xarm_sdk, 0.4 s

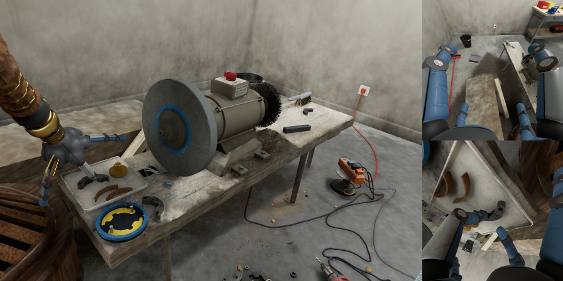R 253 -266 43, 45 -6 -89, 37 92 13, 36, tips 0 -30 180, 145 0 158, 0 26 178, -146 0 158. L 640 196 727, 66 -56 -50, -13 -74 66, 195, tips 0 110 179, 110 0 179, 0 -110 179, -110 0 179. Base. Camera -315 -828 579, 84 25 -48, 33 -94 8
right.set_servo_cartesian([253.5, -265.5, 42.9, 171.8, 26.0, 154.6])
right.set_gripper_position(158)
right.move_thumb(0.0, -29.7, 180.1)
right.move_index(145.4, 0.1, 157.7)
right.move_middle(0.0, 26.1, 178.5)
right.move_ring(-145.7, 0.0, 157.6)
left.set_servo_cartesian([640.5, 195.7, 726.5, 126.9, -34.3, 26.8])
left.set_gripper_position(850)
left.move_thumb(0.0, 109.7, 178.9)
left.move_index(109.8, 0.0, 178.8)
left.move_middle(0.0, -109.8, 178.8)
left.move_ring(-109.8, 0.0, 178.8)
base.move(0.0, 0.0, 0.0)

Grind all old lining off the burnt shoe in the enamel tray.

right.set_servo_cartesian([240.8, -265.3, 51.4, 179.1, 15.1, 169.8])
right.set_gripper_position(144)
right.move_thumb(0.0, -26.8, 179.3)
right.move_index(145.7, 0.1, 157.4)
right.move_middle(0.2, 25.7, 178.1)
right.move_ring(-145.5, 0.0, 158.0)
left.set_servo_cartesian([640.4, 195.8, 726.4, 126.9, -34.3, 26.8])
base.move(-0.1, 0.1, 0.0)
